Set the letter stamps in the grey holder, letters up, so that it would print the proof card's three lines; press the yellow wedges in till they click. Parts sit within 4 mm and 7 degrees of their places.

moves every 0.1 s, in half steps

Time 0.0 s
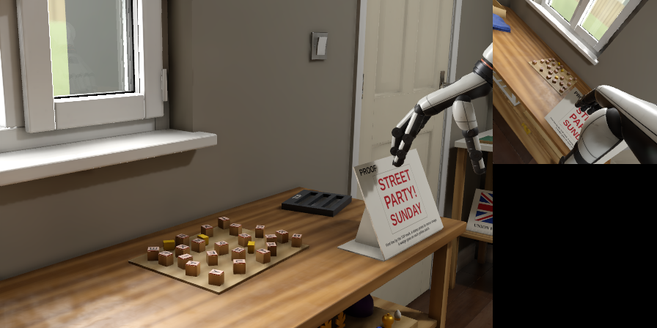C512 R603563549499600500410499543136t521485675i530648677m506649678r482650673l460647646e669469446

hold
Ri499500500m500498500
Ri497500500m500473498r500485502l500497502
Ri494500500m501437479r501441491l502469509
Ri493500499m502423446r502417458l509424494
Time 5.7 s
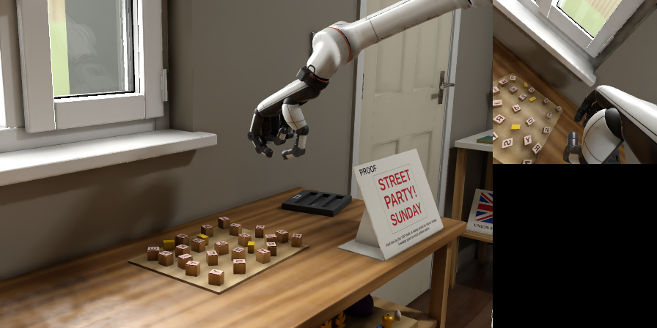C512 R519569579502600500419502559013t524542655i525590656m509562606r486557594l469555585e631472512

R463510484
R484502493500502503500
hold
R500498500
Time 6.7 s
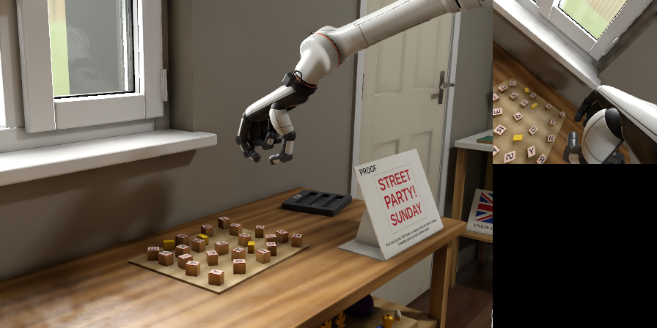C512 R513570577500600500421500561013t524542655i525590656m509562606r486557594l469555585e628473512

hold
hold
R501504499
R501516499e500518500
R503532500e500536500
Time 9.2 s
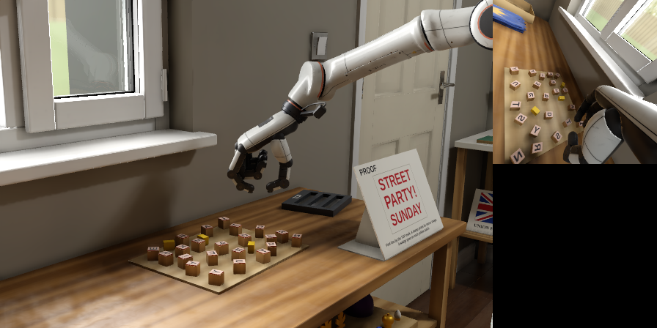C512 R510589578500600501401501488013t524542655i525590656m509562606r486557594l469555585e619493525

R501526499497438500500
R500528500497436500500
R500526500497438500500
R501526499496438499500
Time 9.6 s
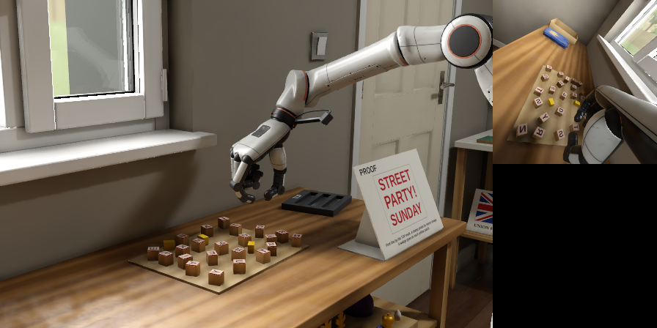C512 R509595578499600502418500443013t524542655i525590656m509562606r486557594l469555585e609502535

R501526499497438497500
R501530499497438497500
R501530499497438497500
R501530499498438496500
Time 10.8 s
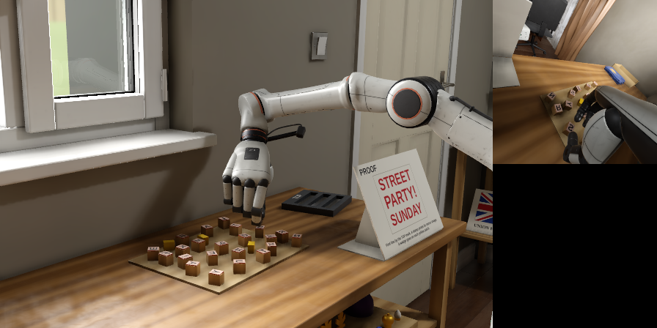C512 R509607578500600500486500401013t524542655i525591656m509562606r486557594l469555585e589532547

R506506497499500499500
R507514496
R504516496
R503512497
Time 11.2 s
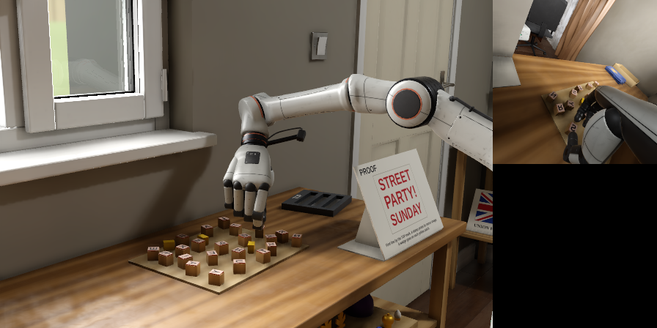C512 R510610577501600500486500401013t524542655i525591656m509562606r486557594l469555585e589532548

hold
hold
hold
Rt500506500i500495500
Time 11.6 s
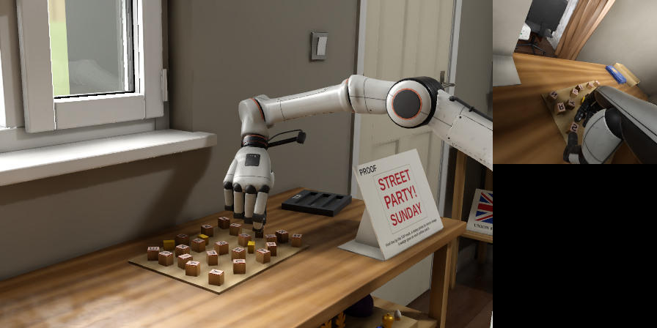C512 R510611577500600500486500401012t524543655i525590657m509562606r486557594l469555585e589532548

hold
Ri500495500
Rt500502500i501495500
Rt500500499i500497499m500500499r500500499l501500499
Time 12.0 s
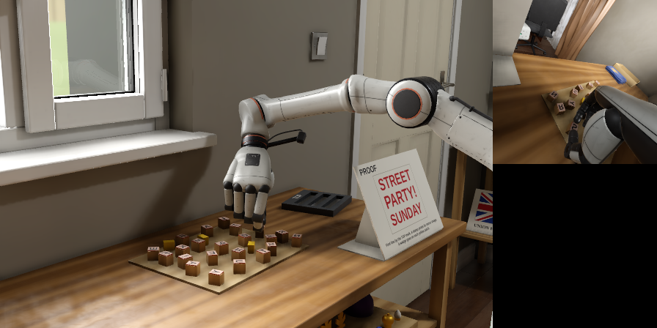C512 R510611577500600500486500401006t524547655i525586657m509562605r486557594l469555585e589532548

R501500499t501505496i501493496m500500496r500501496l501501496
Rt502510494i502490494m500499495r500500496
Rt502511495m500500495r500500496l501501496
R503494500t501513495i502489495m500500495r500500496l501501496
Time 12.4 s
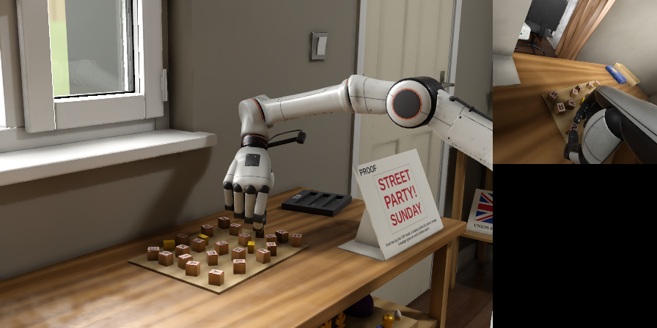C512 R510611577500600500486500401006t525546655i526585656m509562600r486557589l470557580e589532547

R503484500m500500496r500500496
R501470499m500500496r500501496l500501497
R500458500m500500496r500501496l500501497
R500462500m500500496r500501496l500501497
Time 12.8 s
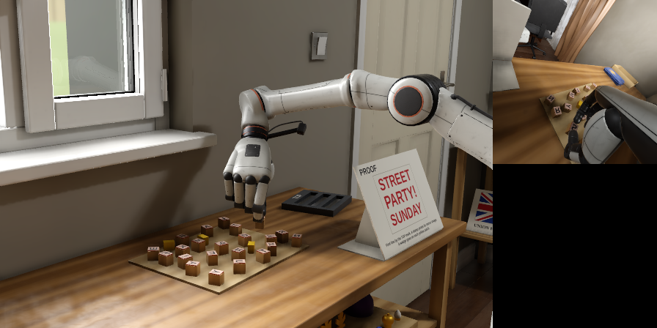C512 R510604577500600500486500401006t524546655i525585657m509562594r486558584l470558576e590531547

R503480500m500500496r500501496l500501497
hold
Rm500501497r499502498l500501498
hold
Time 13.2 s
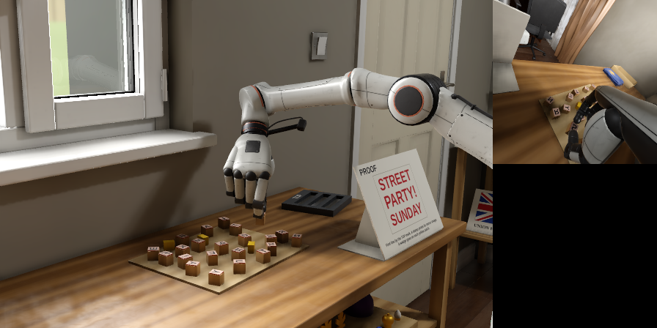C512 R510603577500600500486500401006t524546655i525585657m509562590r486559581l469559573e590530547

R504494504500504500500m500502498r499502499
R512488514501510499500
R526486530501518499500
R538488547501530501500
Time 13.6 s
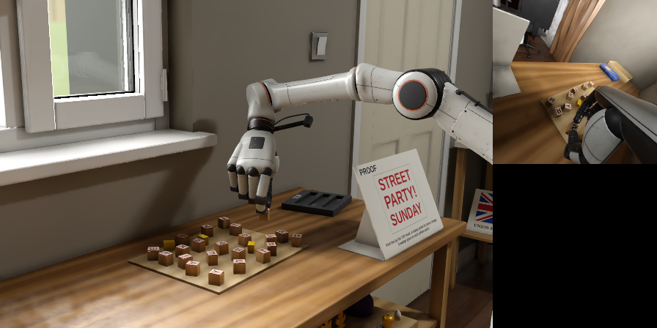C512 R514601582501600500476501403007t524546655i525585657m509564589r485560580l469560573e592528548

R551492565503542500500
R561492578504550498500
R566494585504556498500
R564496583504558498500
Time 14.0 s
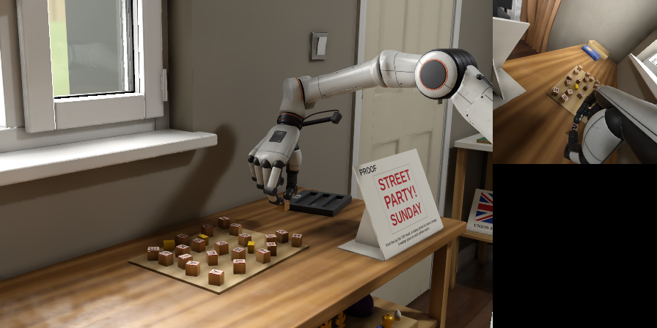C512 R527600599504600501440503420007t524546655i525585657m509564589r485560580l469560573e604517551

R562498580504558498500
R560498576506558500500
R559498575506558497500
R559496575506558497500
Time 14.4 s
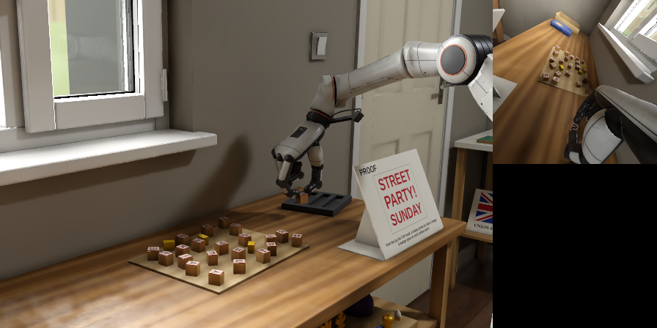C512 R539600616507600500412507453007t524546655i525585657m509564589r485560580l469560573e616510552

R559496578506558497500
R560496576504558496500
R560498576504558496500
R560498579504558496500
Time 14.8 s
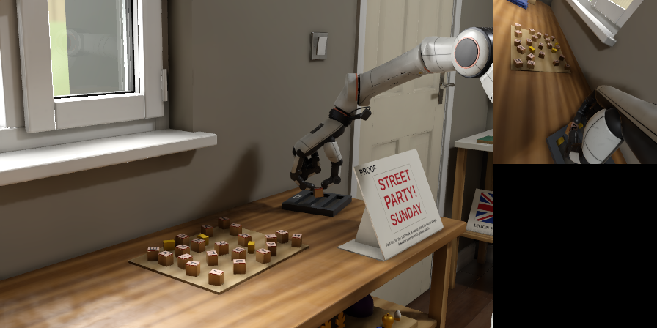C512 R553600633510599497401510496007t524546655i525585657m509564589r485560580l469560573e623507553

R564498583504558496500
R566500585503556494500
R563502579501552496500
R554506568503542497500
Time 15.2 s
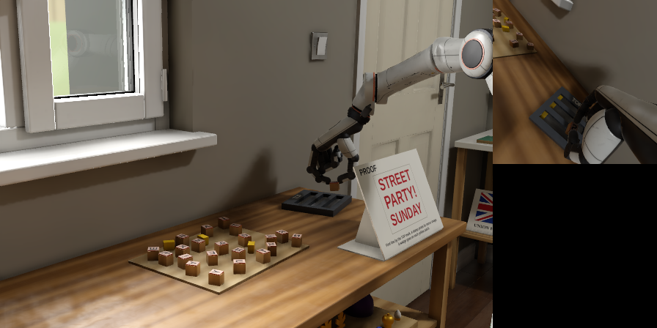C512 R566601651511599491408514536007t524546655i525585657m509564589r485560580l469560573e628507556

R537508546504526498500
R520510525504514498500
R507510510503506497500
hold
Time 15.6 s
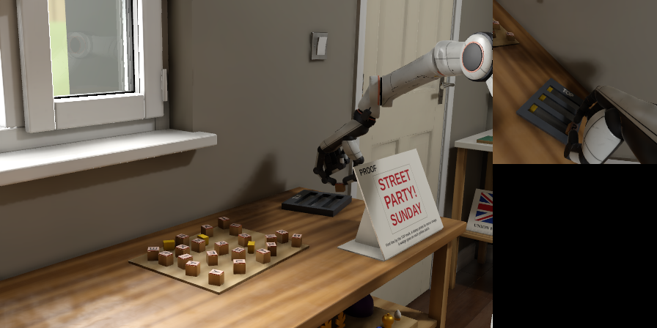C512 R570604656511599490412515545007t524546655i525585657m509564589r485560580l469560573e630509558

hold
R500496497503500500500
hold
hold
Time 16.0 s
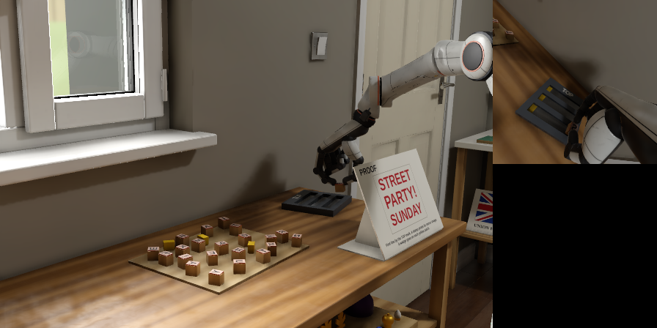C512 R570603656512599492412514546007t524546655i525585657m509564589r485560580l469560573e630509558

R500508497
R498518496499500501500
R500520497
R501512499
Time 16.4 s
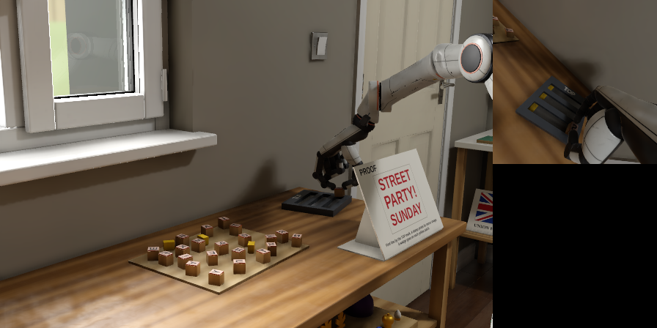C512 R570607656511599491412514545007t524546655i525585657m509564589r485560580l469560573e629510559

R497506500
R496504502501500501500
R500504500504500507500
R506502497506500514500
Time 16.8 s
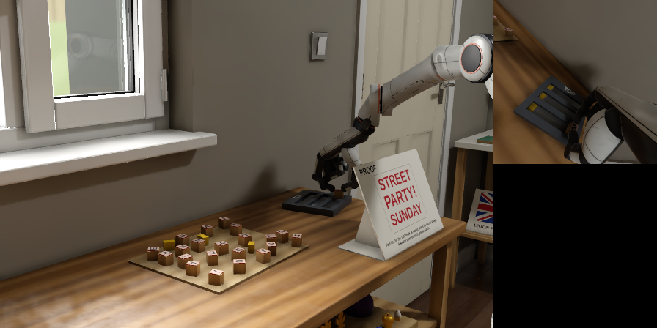C512 R569609656508599493412510546007t524546655i525585657m509564589r485560580l469560573e630510559

R508504497507500515500
R510506501507500513500
hold
hold
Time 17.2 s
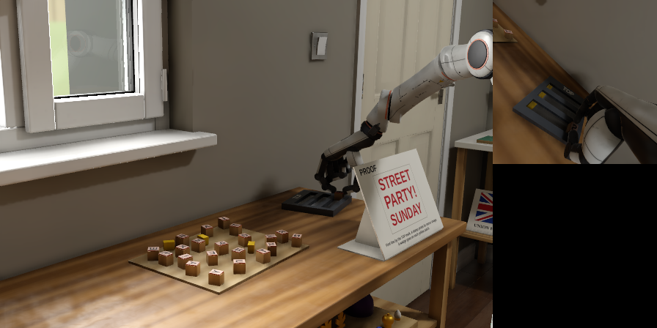C512 R570610657501600496411502546007t524546655i525585657m509564589r485560580l469560573e632508557

R503498497
hold
Rt501510496i501491496r500501499
Rt500503499i500497499r500500499
Rt500499500i500501500r500499500
Rt500498500r500499500
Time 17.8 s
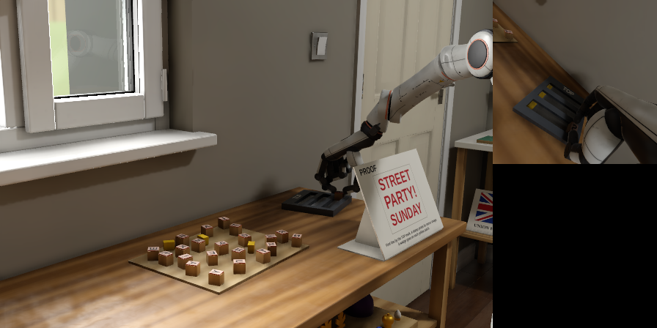C512 R570610657501600496411502546007t524546655i525585657m509564589r486560580l469560572e632507557

Rt500497500i500502500
Rt500499500r500501500
R500494497
R498484496500502500500i500501500m500498507r500500505l501497504
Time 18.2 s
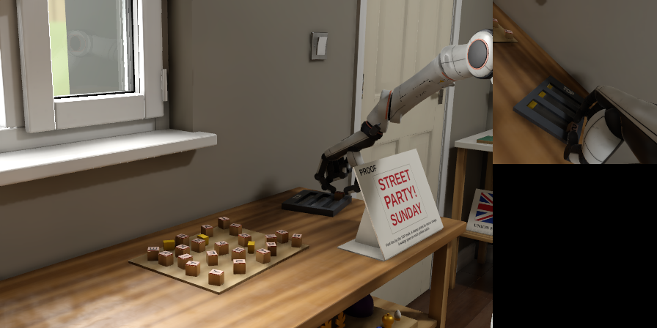C512 R571610657501600496411502546010t524544655i525587657m509564589r486560580l469560573e632507557

R495474490500504500500m500497510r500498505l500498504
R486468468501506501500m500498511r500498509l501497507
R473470441501510501500i500501500m500500509r500498507
R455476413500514500500m500501506r500499506l501500502
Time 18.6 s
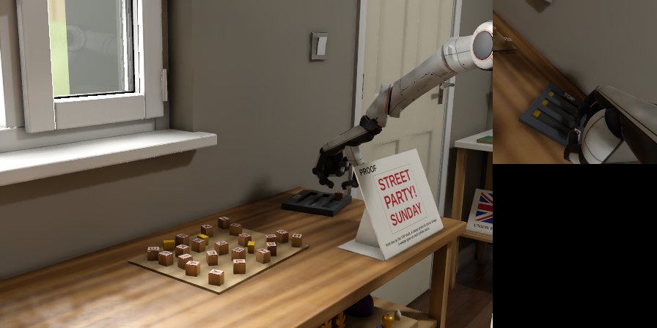C512 R567604650499600497414501550009t524544655i525588657m509561601r486558589l469556580e632502550

R448486398501518499500m500500503l500500502
R445494390501520499500m500500502r500500503l500500502
R445496390501520499500
R451498401500520500500l501500503
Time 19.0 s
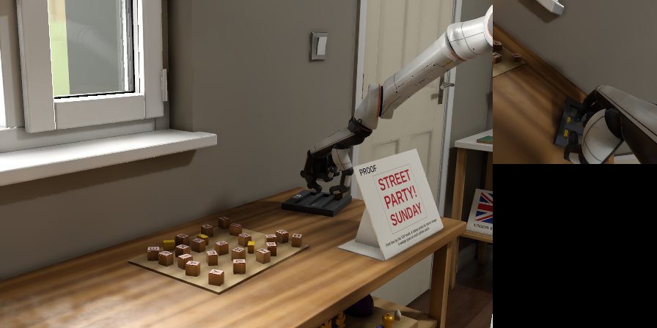C512 R555603628500600498422501563009t524545655i525589657m509561605r486557593l469556582e631492533

R454496406500518500500
R460496418500516500500
R461498425500516500500
R464498430500516500500
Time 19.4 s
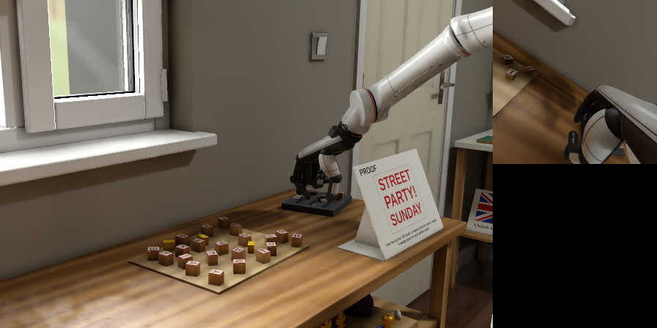C512 R547603611499600498430501572009t524545655i525589657m509561605r486557594l470556584e632488522

R464498430500514500500
R466498432499514499500
R466498434499516499500
R464500430500516500500
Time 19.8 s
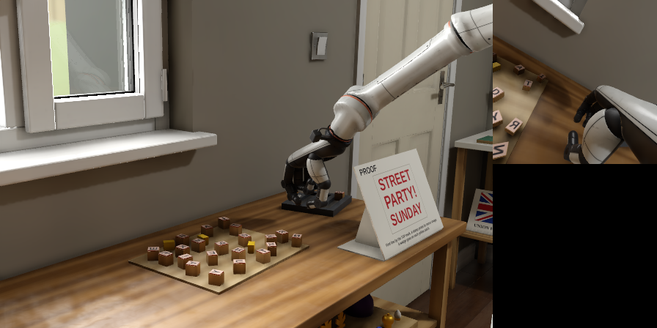C512 R538603595499600499441501580009t524545655i525589657m509561605r486557594l470556584e631486515

R458500416500518500500
R452498405500522500500
R448498395500524500500
R445500393500524500500
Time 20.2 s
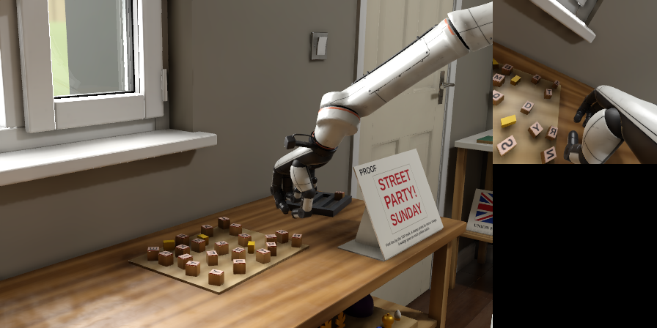C512 R529602578499600500452500588009t524545655i525589657m509561605r486557594l470556584e629486510

R443500391499522499500
R445500390499522499500
R446500391499522499500
R445502393499522499500
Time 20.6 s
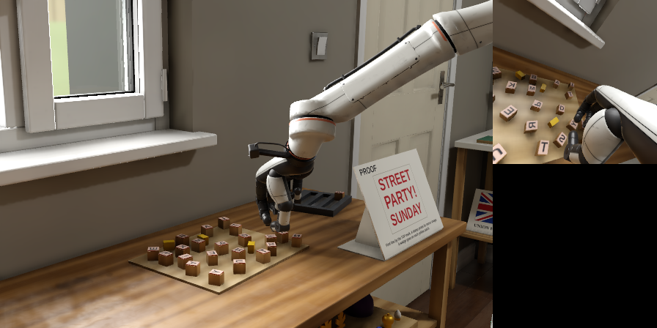C512 R517602554499600501469499595009t524545655i525589657m509561605r486557594l470556584e620489504

R445504393499520499500
R448506395497518497500
R452510408497516497500
R464514430497512500500
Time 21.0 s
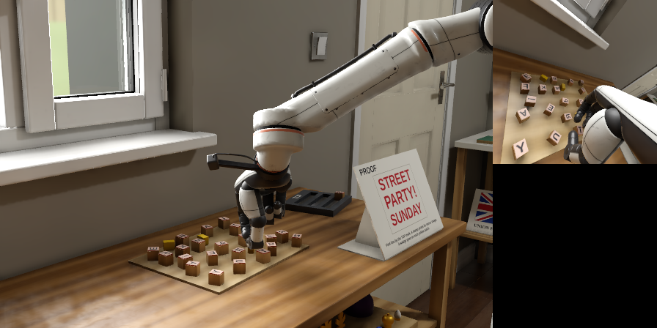C512 R503604528500600502485498599009t524545655i525589657m509561605r486557594l470556584e606495497

R479518458497506500500
R492518482497502500500
R501512496
R503504500
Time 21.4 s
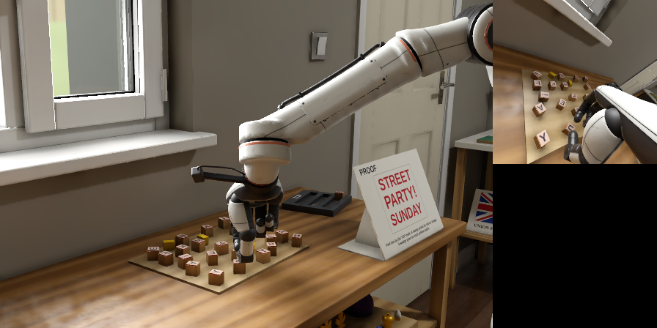C512 R500607522500600501488499599009t524545655i525589657m509561605r486557594l470556584e602498495

hold
hold
R499508504497502500500
R497516506
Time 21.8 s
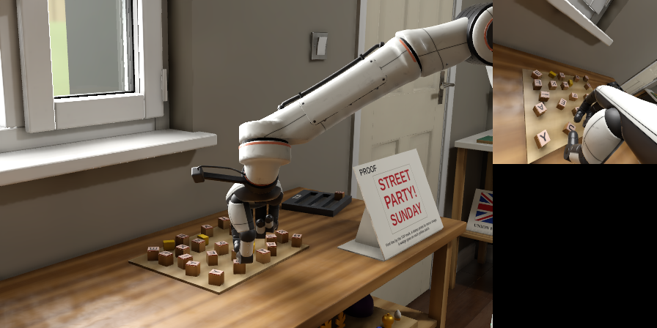C512 R500608522500600500489500599009t524545655i525589657m509561605r486557594l470556584e601498495

R499516504
R501510501499500501500
hold
R501500501
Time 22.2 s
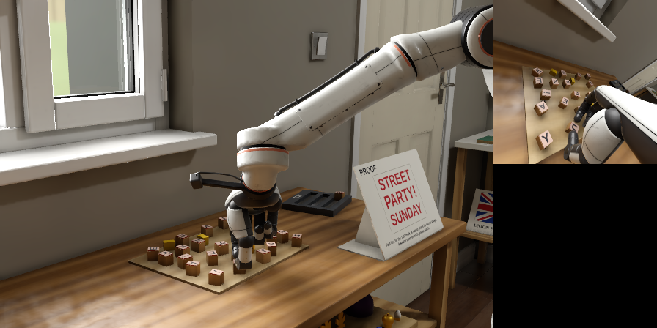C512 R499611523500600499489501599009t524545655i525589657m509561605r486557594l470556584e600499496

R501498501
Rt500505500i500494500
hold
Ri500494500
Rt500503499i501495499
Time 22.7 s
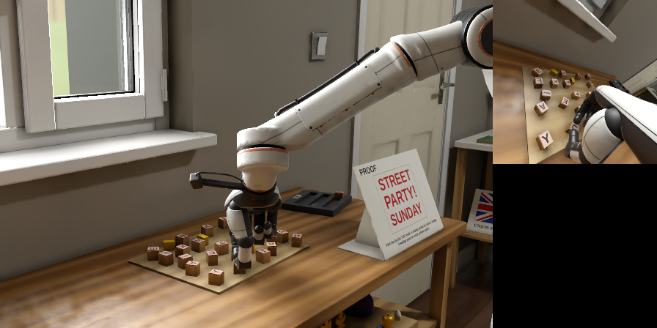C512 R499611523500600499489501599003t524548655i525584657m509561605r486557594l470556584e600499496

Rt501502498i501496498m500500499r500500499l500500499
Rt501507496i501492495m500500496r500500496l500500496
Rt502511494i502489493m500500495l501500496
Ri502489494m500500495r500500496l501501496
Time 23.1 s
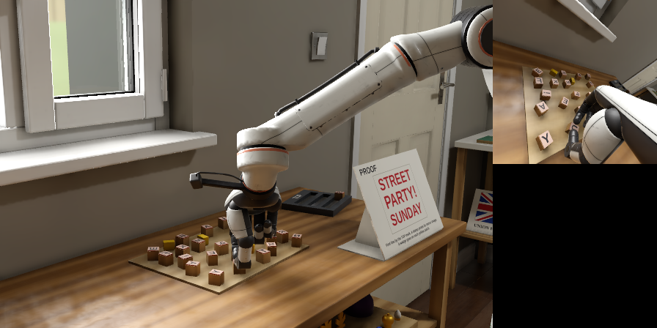C512 R499611523500600499489501599003t524548655i525583656m509561601r486557590l470556581e600499496

R503494500t501513494i502488494m500500495r500500496l501501497
R503486500i502488495m500500496r500500496l501501497
R501482501m500500496r500501496l500501497
Rm500500496r500501496l500501497
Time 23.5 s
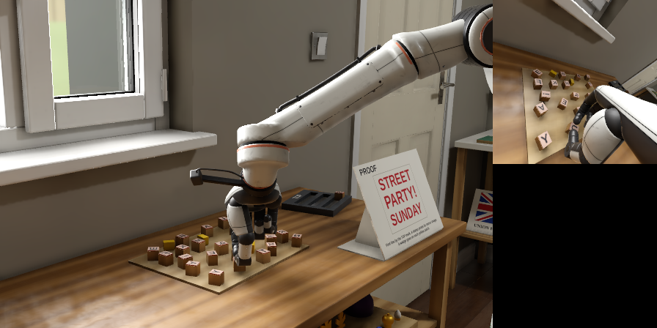C512 R499609523500600499489501599003t524548655i525583657m509562596r486557586l470557577e601499496

Rm500500496r499501496l500501497
Rm500501496r499501496l500501497
hold
R503496500500498500500m500502498r500502498l500501498
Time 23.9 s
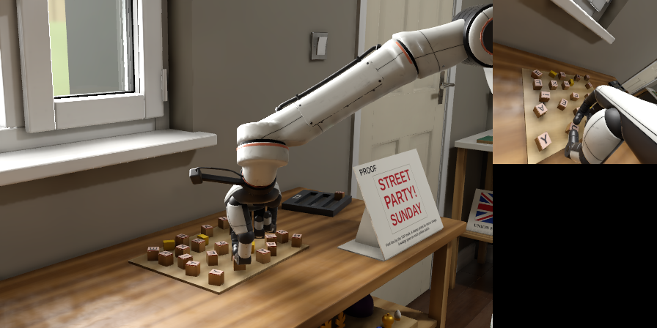C512 R499609523500600499489501599003t524548655i525583657m509562591r486558581l469559573e601499496

R503496500500492500500
R503496500501482501500
R503496503501472501500m500500499r499502499
R503498503500468500500
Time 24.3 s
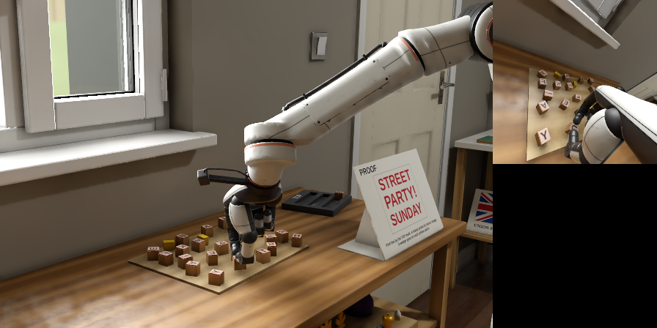C512 R499609523500600500476500597004t524548655i525583657m509564590r486560580l469560572e604496496

R503504500500472500500
R503508500500480500500
R503508503
R503504503
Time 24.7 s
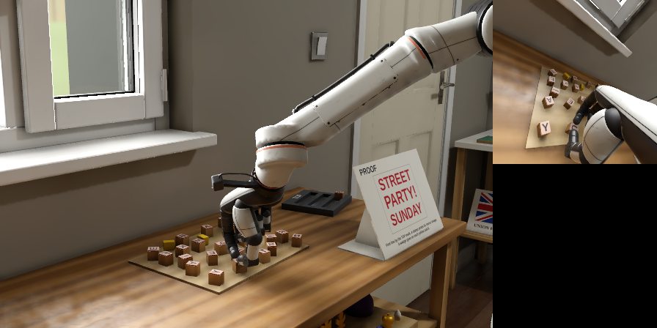C512 R499610523500600500462500592004t524548655i525583657m509564589r485561580l469560572e606495497

R503502500
R503498500501500501500
hold
hold
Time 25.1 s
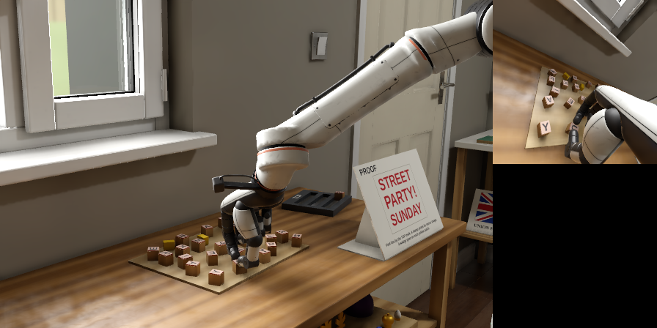C512 R499611523500600501462499592004t524548655i525583657m509564589r485561580l469560572e606495497

Rt501507497i501494497
Rt500501500i500499500
Rt500499500i500501500
Rt500498500i500502500
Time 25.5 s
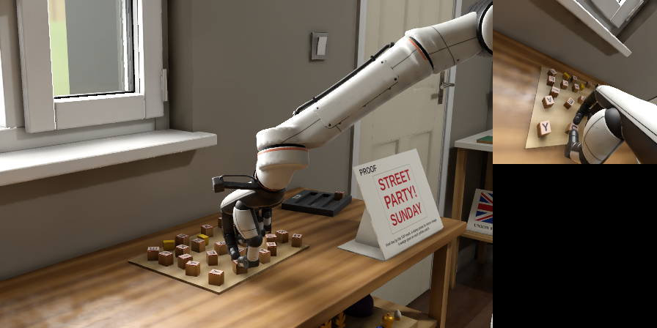C512 R499611523500600501462499592004t524548655i525583658m509564589r485561580l469560572e606495497

Rt500497500i500503500
Ri499504500m500499504r500499502l500499502
Rt500500499m500498509r500500505l501496504
Ri500501499m500497511r500498505l500498506
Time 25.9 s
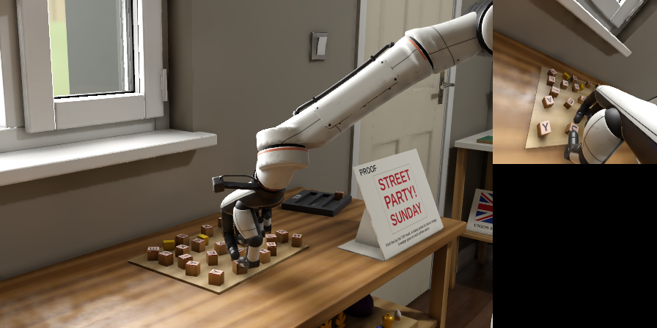C512 R499611523500600501462499592008t524545655i525587657m509562593r485560582l469558574e606495497

R501496501500502500500m499500509r500497509l502497505
R501490501500506500500m500500503l501499507
R503486500500516500500m500500503r500501505
R501486499500528500500m500500503r500500503l500501504
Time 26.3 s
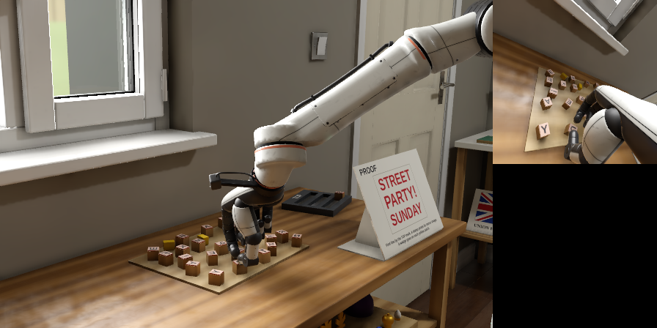C512 R499610523500600500466500594007t524546654i525587657m509561601r486557590l470555581e606495496

R501490499500542500500t500497500i499503500r500500502l501500502
R503492500500554500500m500501503
R501492499500558500500r500499501
R501490499500562500500i500501500r500499501
